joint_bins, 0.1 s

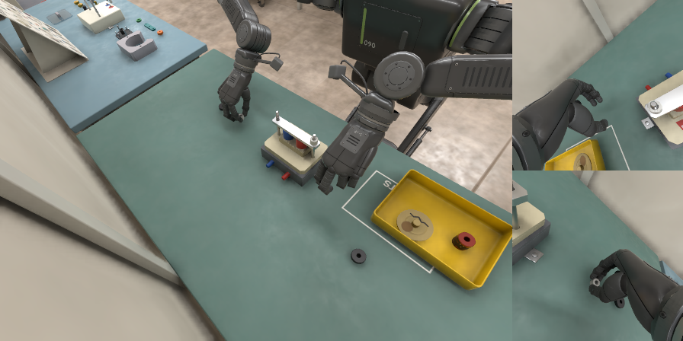R joints 119 60 -112 129 -123 69 -102, 475 -219 33, 0 -1 -100, 100 -2 0, 10, tips 15 32 124, 24 55 126, 7 59 125, -10 40 64, -21 39 58. L joints 132 43 -112 117 -105 68 -103, 516 147 118, 0 0 -100, -100 1 0, 37, tips 14 -21 124, 23 -72 125, 6 -73 125, -10 -41 63, -22 -40 58. Torso joints 177. Base. Camera 795 287 606, -31 -47 -83, -71 69 -13

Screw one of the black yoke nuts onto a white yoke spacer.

135 119 133 127 139 134 131 0 128 128 128 128 128 128 128 128 128 128 128 127 128 128 128 125 136 122 123 124 120 118 98 128 128 128 128 128 128 128 128 128 128 128 129 128 128 128 128 128 128 128
